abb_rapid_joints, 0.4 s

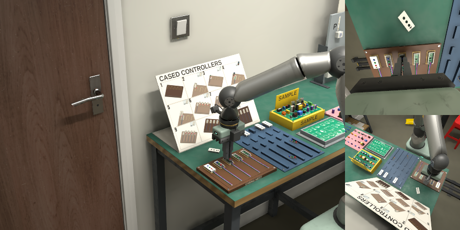R joints 4 18 43 106 -14 61 45, 428 246 36, 0 0 -100, 1 -100 0, 4. Torso joints 282. Camera -548 1130 857, 74 -50 -45, -56 -83 -2
MoveAbsJ [3.5,18.1,43.0,106.3,-14.0,60.7,44.6], vmax, fine, tool0;
g_MoveTo 3.7;
Set_torso [282.4];

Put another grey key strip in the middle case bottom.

MoveAbsJ [3.2,18.5,42.7,106.9,-14.3,59.9,45.4], vmax, fine, tool0;
g_MoveTo 0.0;
